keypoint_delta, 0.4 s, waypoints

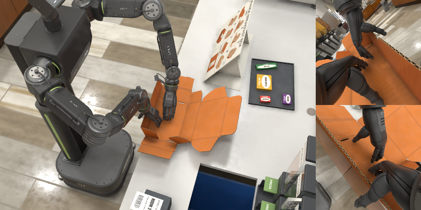R -91 1399 874, -33 94 3, 94 33 -8, 80, tips 13 -4 104, 18 88 105, 3 90 105, -11 90 102, -24 88 86. L -2 1411 931, -1 100 -3, 17 3 98, 81, tips 13 11 103, 18 -89 104, 3 -90 105, -11 -90 102, -24 -88 86. Base. Camera 2323, -3 83 56, 100 3 0

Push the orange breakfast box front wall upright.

R508501498504501500495498501t501493498i500502500m500500500r500500500l500500500 L500500500499501500499501500t500500500i500500500m500500500r500501500 B500500500
